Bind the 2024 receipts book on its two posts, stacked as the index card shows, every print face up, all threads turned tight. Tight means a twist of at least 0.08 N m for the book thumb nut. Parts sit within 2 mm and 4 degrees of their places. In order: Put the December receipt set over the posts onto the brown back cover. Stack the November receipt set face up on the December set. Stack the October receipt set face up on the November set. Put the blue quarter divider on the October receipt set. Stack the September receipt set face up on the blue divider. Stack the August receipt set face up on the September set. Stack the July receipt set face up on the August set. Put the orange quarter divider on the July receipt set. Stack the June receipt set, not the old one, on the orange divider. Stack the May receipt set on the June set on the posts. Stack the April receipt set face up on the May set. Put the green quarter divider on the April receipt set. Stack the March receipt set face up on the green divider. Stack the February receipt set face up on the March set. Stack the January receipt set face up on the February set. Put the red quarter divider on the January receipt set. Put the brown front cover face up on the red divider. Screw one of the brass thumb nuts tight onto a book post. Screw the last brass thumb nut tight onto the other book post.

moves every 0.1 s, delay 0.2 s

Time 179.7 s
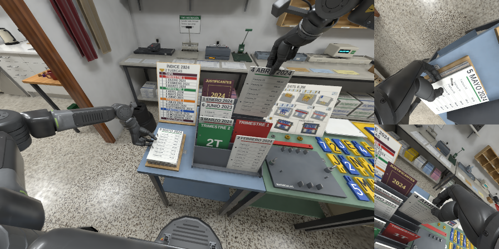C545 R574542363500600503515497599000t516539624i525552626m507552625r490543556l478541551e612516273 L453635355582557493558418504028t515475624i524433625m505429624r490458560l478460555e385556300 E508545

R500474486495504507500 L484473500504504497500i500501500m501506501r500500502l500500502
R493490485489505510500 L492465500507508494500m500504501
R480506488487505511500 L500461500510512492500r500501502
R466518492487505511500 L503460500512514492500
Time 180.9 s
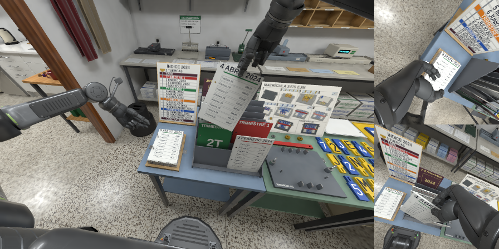C545 R540543352469591474527535590000t516539624i525552626m507552625r490543556l478541551e599512284 L453601355588540476528414457033t515477625i524429625m506429625r490460566l479461559e376552288 E508545

R453525494489504510500 L518474497511513492500e502497505
R454525494489504510500 L518474498512513491500e504497505
R460522495491504508500 L519474498512513491500
R468517496493503506500 L519474498512513491500
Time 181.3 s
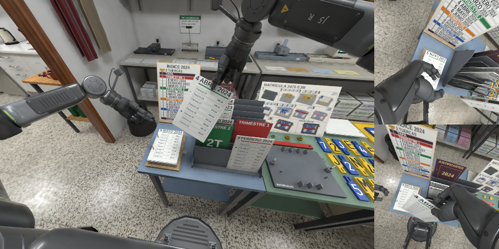C545 R520554350455581462527553581000t516539624i525552626m507552625r490543556l478541551e591517293 L459590354587535466508420440033t515477625i524429625m506429625r490460566l479461559e376552288 E508545

R480510497495502505500 L518474498511513492500
R492504497 L518474497511513492500
R500500498 L516477497510511492500
L513482497508509494500
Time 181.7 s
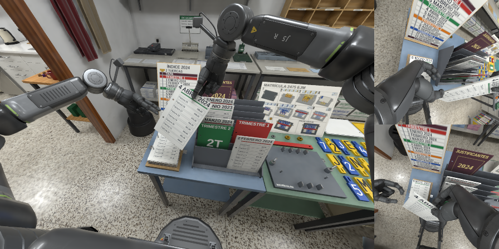C545 R506561349447573457525563574000t516539624i525552626m507552625r490543556l478541551e584522298 L466582354585531457489430429033t515477625i524429625m506429625r490460566l479461559e378552291 E508545

L508488498505506496500
L504494499
hold
hold
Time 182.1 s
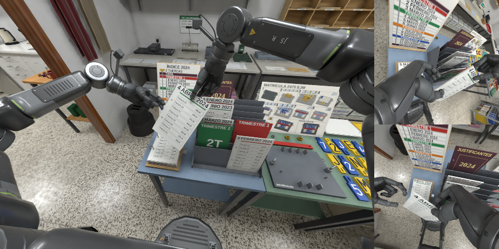C545 R505562349445571456525564573000t516538624i525552626m507552625r490543556l478541551e584523298 L471573353580529448471442424033t515477625i524429625m506429625r490460566l479461559e380553294 E508545

hold
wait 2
L502499498
R502499498
hold
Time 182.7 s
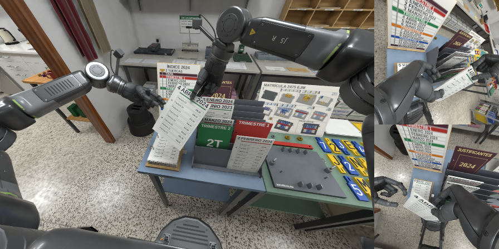C545 R505562349445571456525564573000t516538624i525552626m507552625r490543556l478541551e584523298 L471573353580529447471442424033t515477625i524429625m506429625r490460566l479461559e381553294 E508545

L501499498
hold
hold
L508501496499501500500t500497500i500502500m500503500
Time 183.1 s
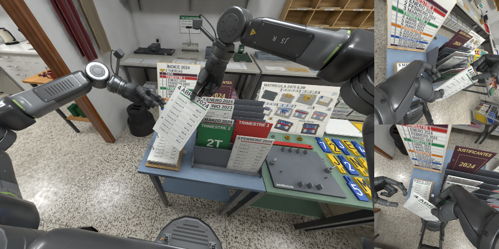C545 R505562348445571456525564573000t516538624i525552626m507552625r490543556l478541551e585523298 L472573353580529447471442424033t515477625i524429625m506429625r490460566l479461559e381553294 E508545

L514502494498501500500t500495500i500505500m500505500
L517503492497502500500t500495500m500505500
L515503492t500495500i500505500m500505500
L513503493t500495500i500505500m500505500
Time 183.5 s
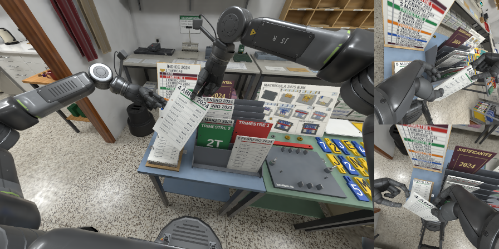C545 R505562348445571456525564573000t516538624i525552626m507552625r490543556l478541551e585523298 L475574351580528446470441425026t515474625i524432625m506432625r490460566l479461559e381553295 E508545

L510502493t500496500i500505500m500505500
L507501494t500496500i499505500m500505500e501496502
Re498496499 Lt500495500i499505500m500505500e501496501
L502498498500500500500t499495500i500505500m500505500
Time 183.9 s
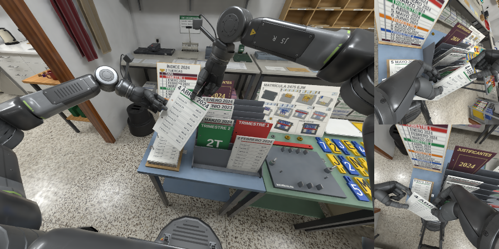C545 R505562348445571456525564573000t516538624i525552626m507552625r490543556l478541551e585523298 L479575349579527445469440426015t516469625i524438625m506438625r490460566l479461559e382554296 E508545

R501497499 Lt499495500i500505500m500506500
Lt500495500i500505500m500506500
Lt500495500i500505500m500505500
Lt500497499i500501500m500502499
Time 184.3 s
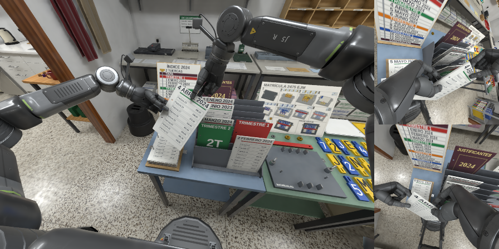C545 R505562348445571456525564573000t516538624i525552626m507552625r490543556l478541551e584521298 L480575348579527445469440426003t515463625i524445626m506445626r490460566l479461559e382552297 E508545

R500499498t501511497i498494498m499495498 Lt501490496i499503498m500504497r500500498l500500499
R500500497t501500500i500501500m500499500 L500500498t502484493i498506496m499507495r500500497l501500497
Rt500499500m500501500 L499501497t502482493i498508496m499508495
R500501498i500502500m500502500 L498502497m499509496r500500497l501499497
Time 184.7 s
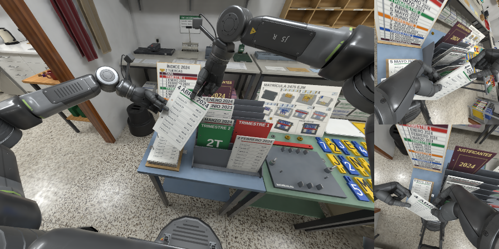C545 R505562348445571456525564573000t516537625i524552626m507552625r490543556l478541551e584521298 L480575348579527445469440426000t515461624i524446625m507446626r490460565l478461559e382552296 E508545

R502498500t500499499i500502499m500502499 L497504496t502484494r500500497
R505494502t500498500i500503500m500503500 L496506494r500500497l500500498
R509490504501500499500t499494500i500507500m500508500r500500503l500500502 L493510492499499500500r500500497l500500498
R514488505503499498500t499496500m500507500r500499504l500499503 L488515491497498500500
